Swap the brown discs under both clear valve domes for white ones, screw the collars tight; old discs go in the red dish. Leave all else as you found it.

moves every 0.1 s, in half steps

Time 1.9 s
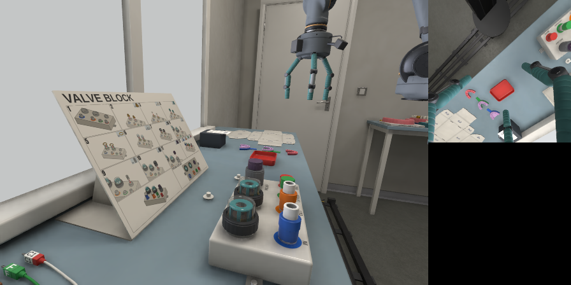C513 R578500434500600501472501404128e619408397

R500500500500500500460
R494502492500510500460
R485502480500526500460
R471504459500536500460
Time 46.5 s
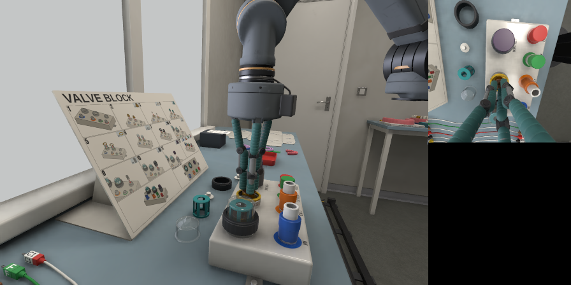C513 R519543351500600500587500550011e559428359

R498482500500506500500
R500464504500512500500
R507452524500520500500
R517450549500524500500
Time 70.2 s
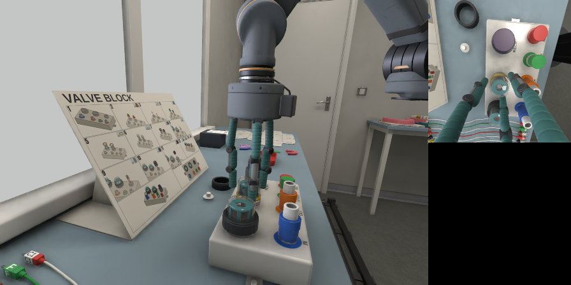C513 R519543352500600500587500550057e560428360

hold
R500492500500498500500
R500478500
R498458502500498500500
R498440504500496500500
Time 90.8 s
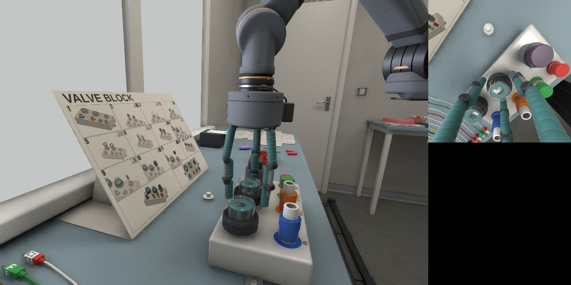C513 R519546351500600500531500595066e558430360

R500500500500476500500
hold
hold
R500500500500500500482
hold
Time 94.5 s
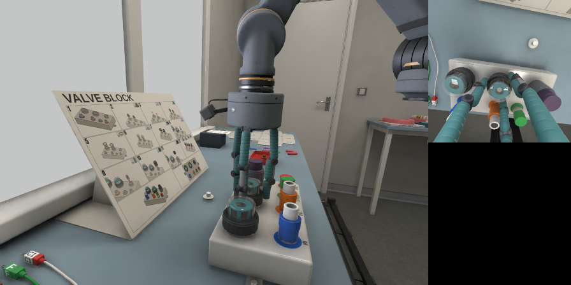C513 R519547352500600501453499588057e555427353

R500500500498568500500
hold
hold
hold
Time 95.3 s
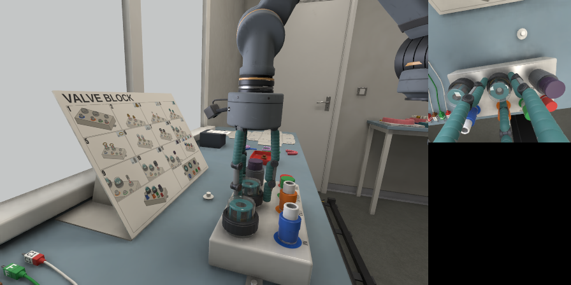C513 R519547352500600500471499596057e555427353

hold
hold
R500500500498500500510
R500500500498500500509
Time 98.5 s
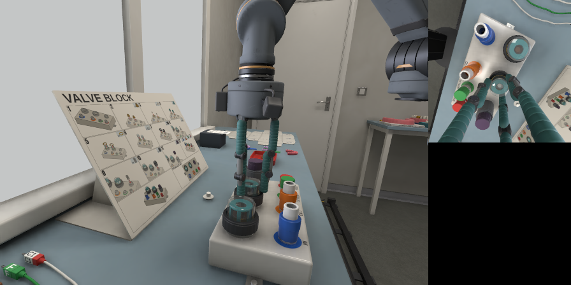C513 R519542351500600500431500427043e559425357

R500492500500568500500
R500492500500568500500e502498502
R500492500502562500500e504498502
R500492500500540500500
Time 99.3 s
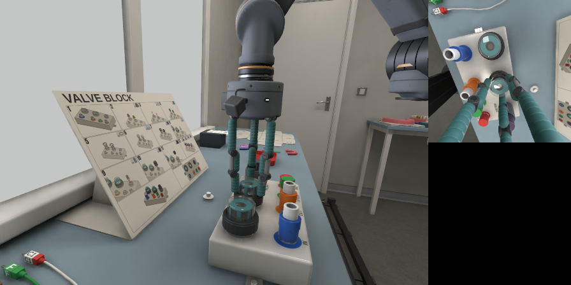C513 R519542351500600500402500483043e558426357

R500496500502576500500
R500498500502570500500
R500498500502546500500
hold
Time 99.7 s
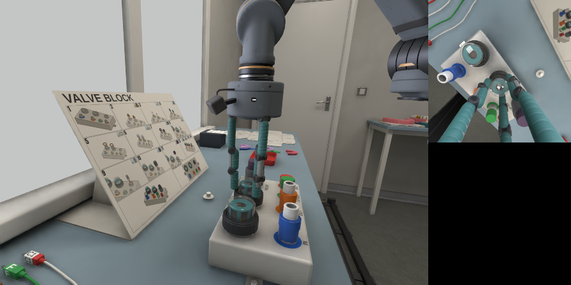C513 R519542351500600500402500520043e558425356

hold
hold
R500498500500506500525
hold
hold
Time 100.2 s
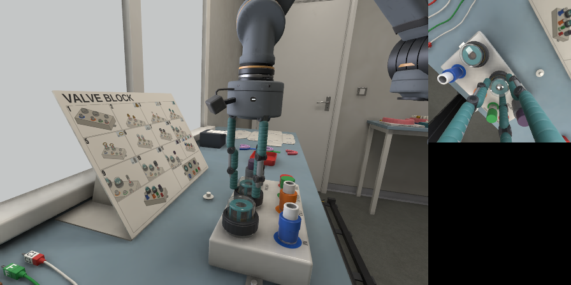C513 R518542351500600500402500522048e558425356

hold
hold
hold
R502506500
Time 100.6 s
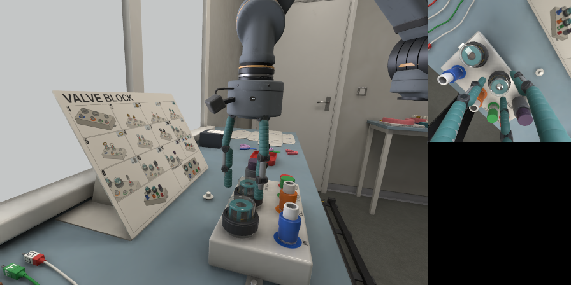C513 R519542352500600500403500523068e558425356

R502514500
R502522500
R500524500
R500518500
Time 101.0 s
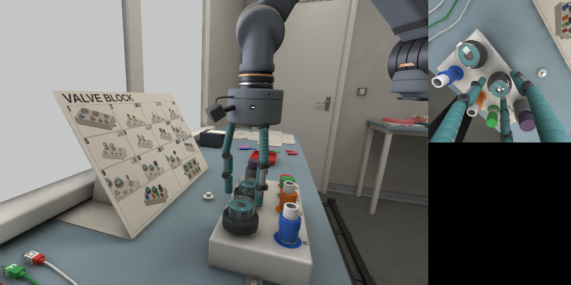C513 R519546352500600500403500523068e556427356

R500508500
hold
hold
hold
R500500500500500500480
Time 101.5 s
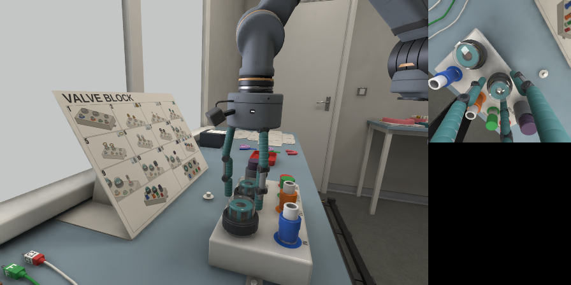C513 R519547351500600500403500523068e555428356

hold
hold
hold
hold
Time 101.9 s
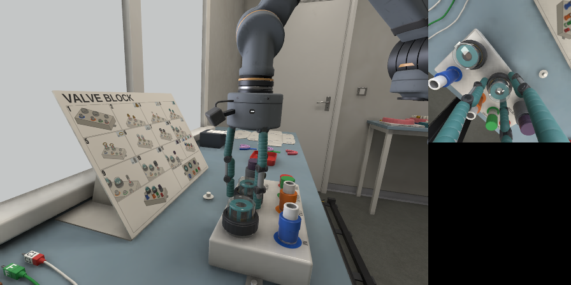C513 R519547352500600500403500523058e555428356

R500500500500506500500
R500500500500528500500
R500500500500552500500
R500500500502568500500
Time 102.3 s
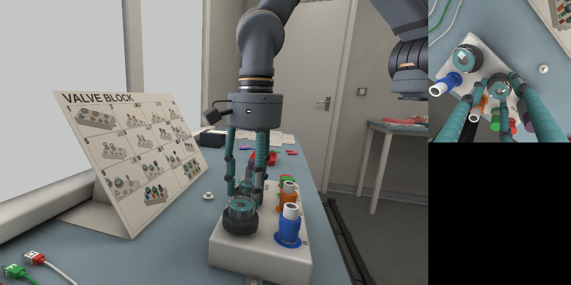C513 R519547351500600500408500540057e555427355

R500500500502568500500
R500500500502568500500
R500500500500572498500
R500500500500576498500
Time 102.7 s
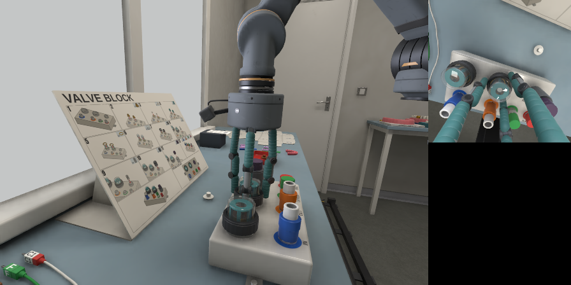C513 R519547351500600500434500575058e555427354

R500500500500574500500
R500498500500552500500
R500498500500524500500
hold
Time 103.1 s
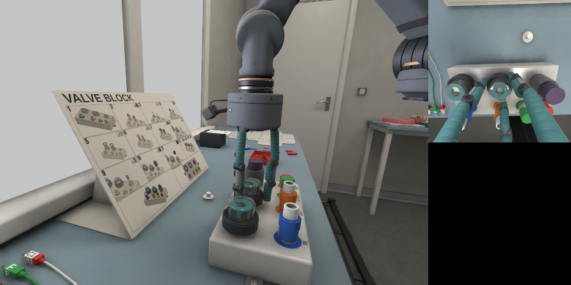C513 R519547351500600500460500592057e555427354

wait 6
R500498500500508500513
hold
hold
hold
hold
hold
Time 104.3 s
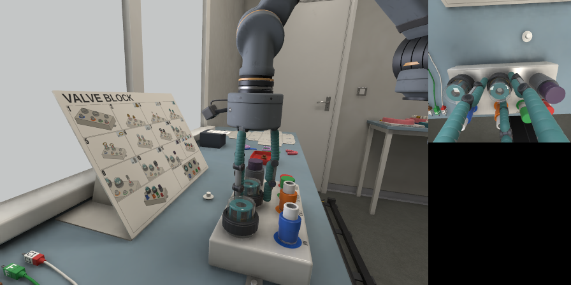C513 R519547351500600500462500592060e555427354

hold
hold
hold
hold
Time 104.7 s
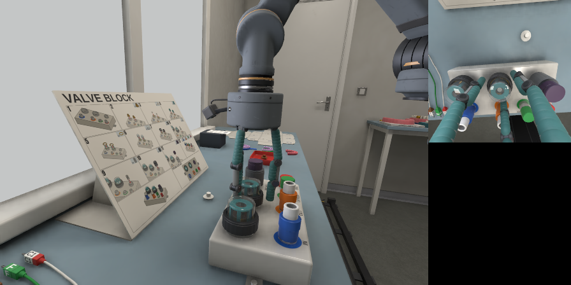C513 R519547351500600500464500593070e555427354

R500490500
R500474500500498500500
R500454500
R500434500500496500500
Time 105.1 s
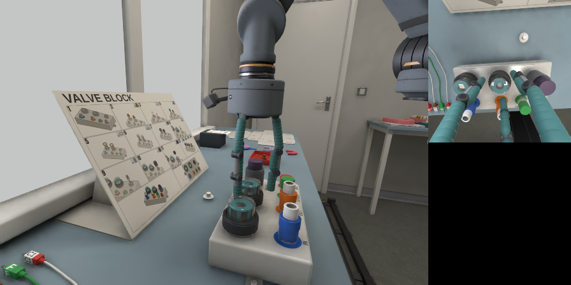C513 R519539351500600500463500593070e558424354

R496432488500496500504
R489444464500496498500
R480464435500496498500
R473480413500494500500
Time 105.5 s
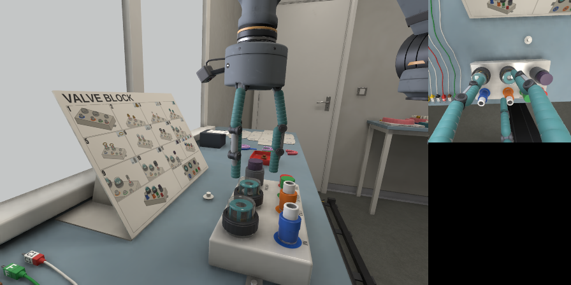C513 R516529342500600500460500592074e563420350

R475500415
R480522435500496500500
R487542462500496500500
R494558484500496500500
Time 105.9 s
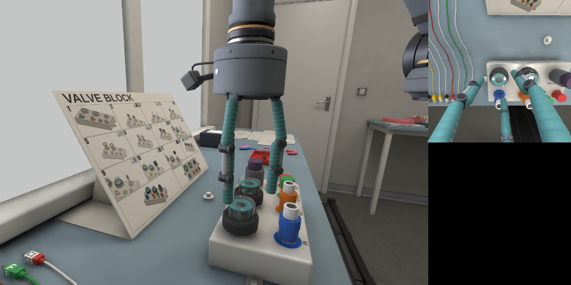C513 R512534330500600500457500590074e558424340

R500560498500496500500
R502554502500496502500
R500542502498496502500
R502530500
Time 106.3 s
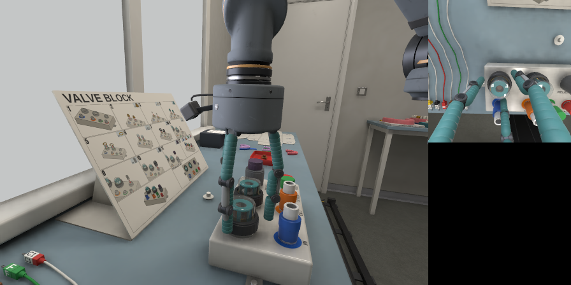C513 R512545330500600500454500589074e553430339

R500516500500498500500
R500506500
hold
hold
hold
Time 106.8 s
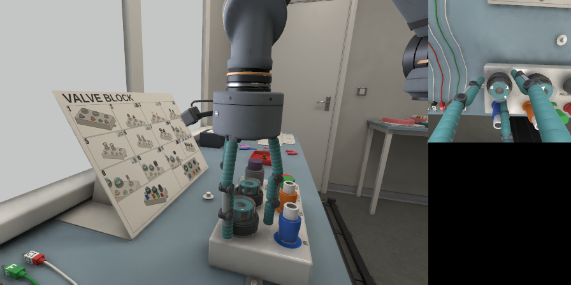C513 R512547330500600500454500589074e552431339

R500500500500500500474
R500500500500498500500
hold
R500500500500496500500
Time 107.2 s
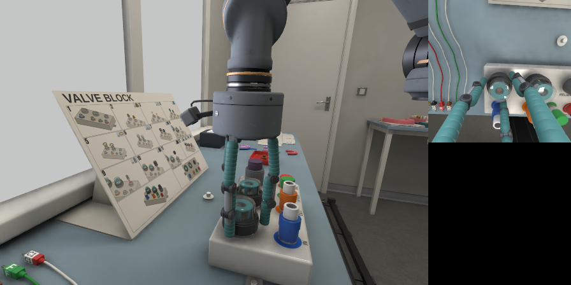C513 R512547330500600500453500588059e552431339

R500500500500484500500
R500500500500468500500
R502500500500454500500
R500500500498442500500
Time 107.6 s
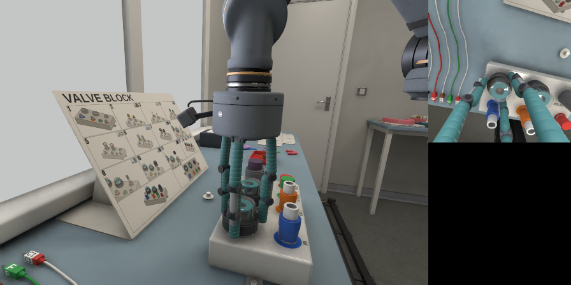C513 R512547330500600500434500575058e552431339

R500500500498432500500
R500500502498422500500
R500500502498412500500
R500500500498406500500
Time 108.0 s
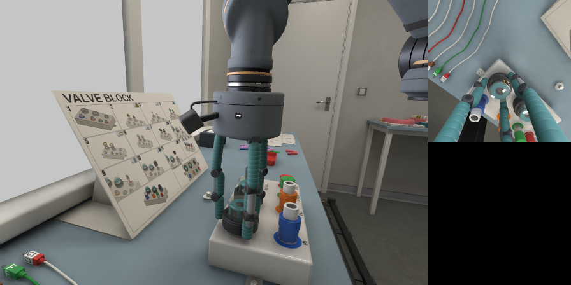C513 R512547330500600501404500528057e552431340

R500500500498398500500
R500500500498394500500
R500500500498394498500
R500500500498392498500
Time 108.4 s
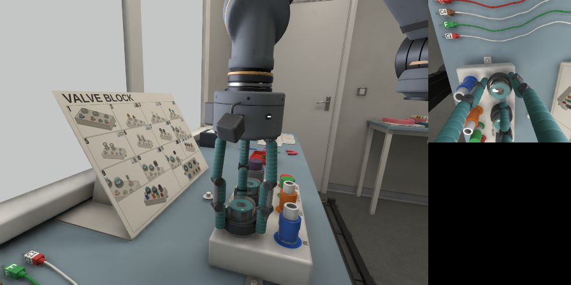C513 R512546330499600501412500453057e552431341

R500500500498394498500
R500500500498394498500
R500500500498394498500
R500500500498394496500
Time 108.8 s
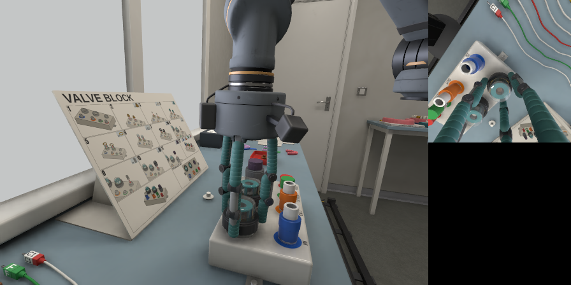C513 R512546330499600501471500404057e553432342

R500500500498396496500
R500500500498396496500
R502500500498396496500
R502500500498396496500
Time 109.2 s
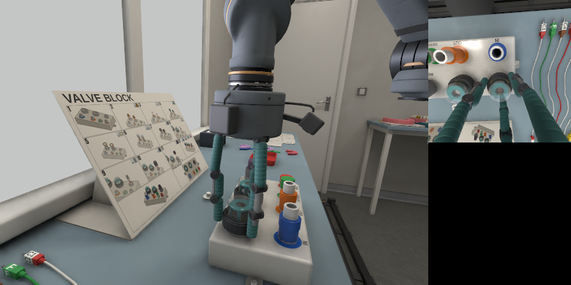C513 R512546330499600500546501411057e553432343

R502500500500396496500
R502500500500394498500
R502500500500394498500
R502500500500396498500
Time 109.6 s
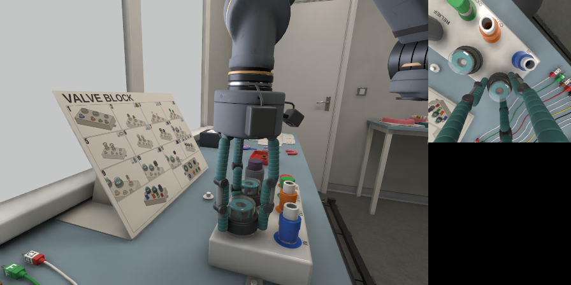C513 R512546330499600500595501469057e554433344

R502500500500396498500
R502500500500394498500
R502500500500394498500
R502500500500396498500
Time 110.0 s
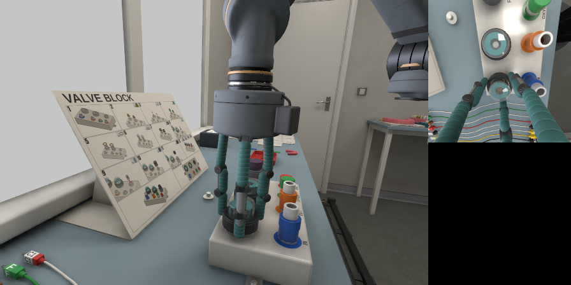C513 R512546330499600500589501545057e554434345

R502500500500396498500
R502500502500396498500
R502500502500396498500
R502500502500402498500
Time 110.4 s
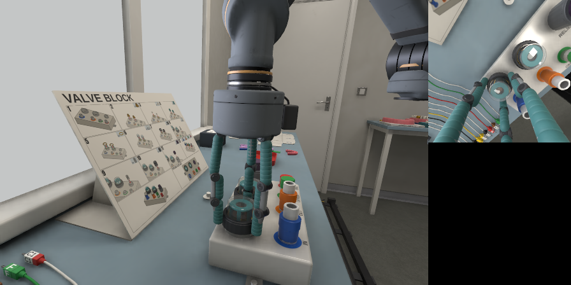C513 R512546330499600500533501594057e554434345

R502500502500438498500
R502500502500476498500
hold
hold
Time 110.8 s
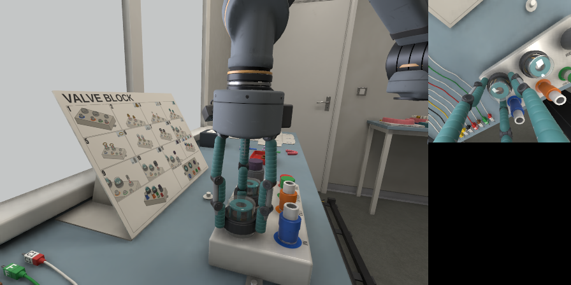C513 R512546330499600500514500599057e554434346

R502500502500502498510
R502500502500502498509
hold
hold
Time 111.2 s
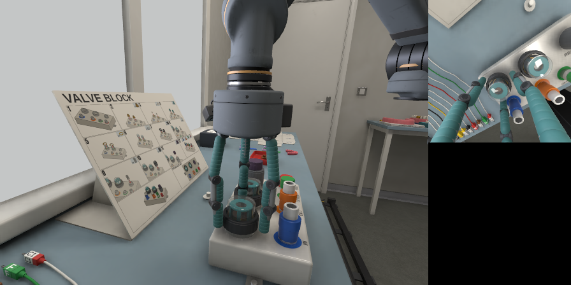C513 R512546330500600500515500599066e554435346

R498500498500508500500
R498500498502548500500
R500500500502592500500
R500500500502614500500e502502502
